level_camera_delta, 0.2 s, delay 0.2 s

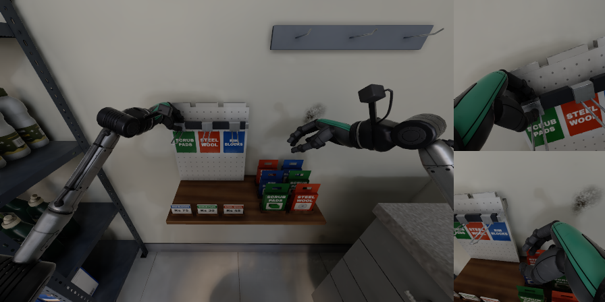R 192 223 381, -69 69 20, 15 -14 98, 20, tips 15 29 124, 24 64 125, 7 64 125, -10 40 66, -21 39 60. L -169 220 518, 33 77 55, 8 55 -83, 11, tips 16 -34 123, 24 -61 126, 6 -59 125, -10 -43 56, -22 -41 51. Base. Head 0 22. Camera 515, 0 54 84, 100 0 0

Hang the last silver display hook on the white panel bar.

R500501501500500500501t500500500i500500500m500500500r500500500l500500500 L500505501500500500499t500500500i500499500m500499500r500500500l501501501
